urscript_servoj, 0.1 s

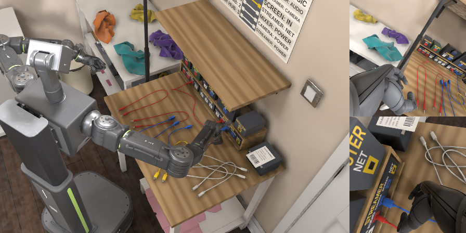R joints 68 86 -88 90 83 -44 149, 509 -520 58, 78 36 -52, -29 -53 -80, 21, tips 13 15 91, 14 61 92, 5 36 62, -8 34 55, -18 33 50. L joints 89 75 -98 128 95 -32 79, 429 125 188, -21 -86 -47, -92 1 40, 10, tips 15 -23 91, 15 -56 92, 6 -36 62, -8 -34 55, -18 -32 50. Torso joints 665. Base. Camera -452 -800 1395, 54 30 -78, 53 -85 4
servoj([1.1889, 1.4965, -1.5432, 1.5709, 1.4453, -0.7624, 2.5945]) # right
rq_move(190) # right
set_thumb([0.013, 0.015, 0.091]) # right
set_index([0.014, 0.061, 0.092]) # right
set_middle([0.005, 0.036, 0.062]) # right
set_ring([-0.008, 0.034, 0.055]) # right
set_little([-0.018, 0.033, 0.050]) # right
servoj([1.5555, 1.3055, -1.7138, 2.2393, 1.6565, -0.5566, 1.3810]) # left
rq_move(222) # left
set_thumb([0.015, -0.023, 0.091]) # left
set_index([0.015, -0.056, 0.092]) # left
set_middle([0.006, -0.036, 0.062]) # left
set_ring([-0.008, -0.034, 0.055]) # left
set_little([-0.018, -0.032, 0.050]) # left
set_torso([0.665])
set_base([0.000, 0.000, 0.0000])

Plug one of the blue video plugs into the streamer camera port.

servoj([1.1835, 1.4164, -1.5459, 1.5038, 1.3734, -0.7898, 2.6455]) # right
rq_move(208) # right
set_thumb([0.014, 0.019, 0.090]) # right
set_index([0.015, 0.057, 0.091]) # right
set_middle([0.005, 0.036, 0.063]) # right
set_ring([-0.009, 0.034, 0.055]) # right
set_base([0.000, 0.000, 0.0003])
